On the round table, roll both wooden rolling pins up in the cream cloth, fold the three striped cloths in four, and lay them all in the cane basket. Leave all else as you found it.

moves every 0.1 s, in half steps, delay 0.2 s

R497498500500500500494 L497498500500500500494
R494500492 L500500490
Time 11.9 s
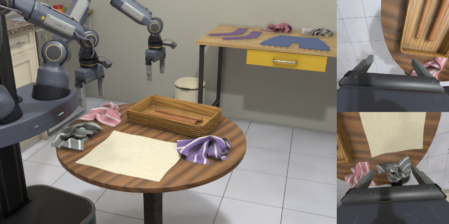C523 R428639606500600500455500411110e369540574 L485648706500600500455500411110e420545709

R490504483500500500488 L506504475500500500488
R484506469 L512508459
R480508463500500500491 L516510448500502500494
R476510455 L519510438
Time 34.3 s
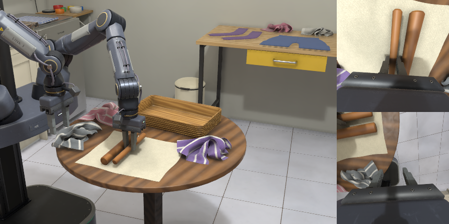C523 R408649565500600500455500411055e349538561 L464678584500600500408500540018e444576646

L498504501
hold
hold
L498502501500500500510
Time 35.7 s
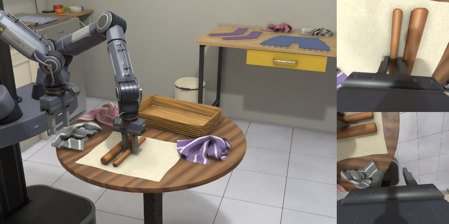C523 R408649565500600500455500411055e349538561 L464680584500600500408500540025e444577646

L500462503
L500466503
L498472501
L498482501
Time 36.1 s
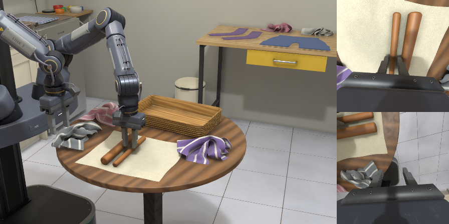C523 R408649565500600500455500411055e349538561 L464674584500600500408500540025e443573647

L500490503
hold
hold
hold
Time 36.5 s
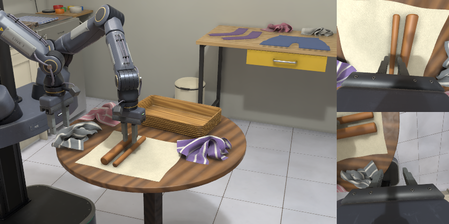C523 R408649565500600500455500411055e349538561 L464670584500600500408500540025e442571648

R502502503500492500497 L494498509500500500503
R505506504500484500500 L490496520500500500505
R509508506500476500500 L487496530
R511508504499472498500 L485494536500500500508
R512510506499468498497 L483494540
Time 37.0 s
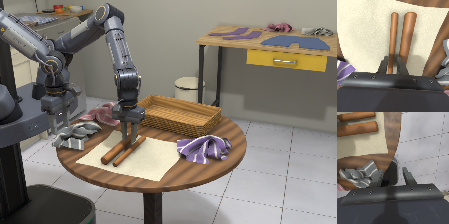C523 R408650565500600500460500409055e350539560 L463670586500600500408500540025e442570650

R513512508500466500495 L481494542500500500503
R516512508500462500500 L481494544
R516514508500462500500 L481494544
R516514508500460500500 L480494543
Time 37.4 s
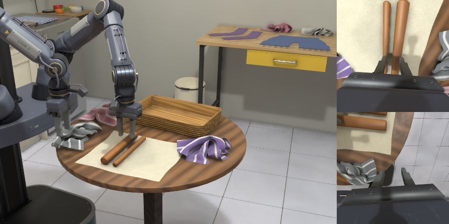C523 R411652566500600500481500402047e354540559 L460669594500600500408500540036e441565655

R516516508500458500496 L478494541500500500505
R516514508500460500500 L479496536
R514514509499460498500 L480498530
R514514509499462498500 L482498526
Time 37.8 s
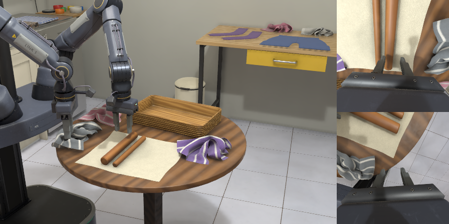C523 R415655568500600500510500400043e359543557 L456668602500600500408500540041e440560661

R514516509500464500500 L482500523
R516516508500466500500 L483502520
R516514511500466500500 L483504520
R515512514502466499500 L483506520
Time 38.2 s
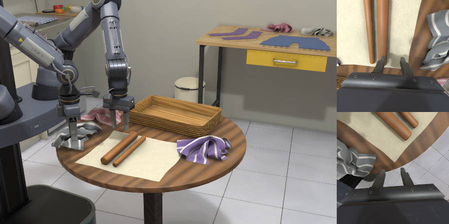C523 R418659569500600500536500407043e363546555 L453668608500600500408500540041e438557665

R515514514500464500500 L483506520
R517514512500464500500 L483508518
R519514516499464498500 L485508516
R516514515499464498500 L488510514
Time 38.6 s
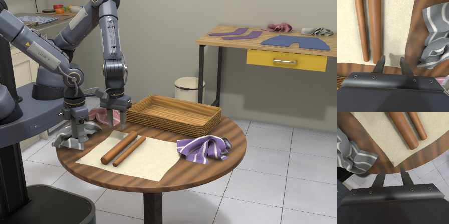C523 R421662571500600500558500419043e368549553 L449669612500600500408500540041e437555667

R516516515500464500500 L488510511
R515516514500468500500 L492510509
R515516514500472500500e522524489 L494510505
R512516513500474500500e520522490 L497510502
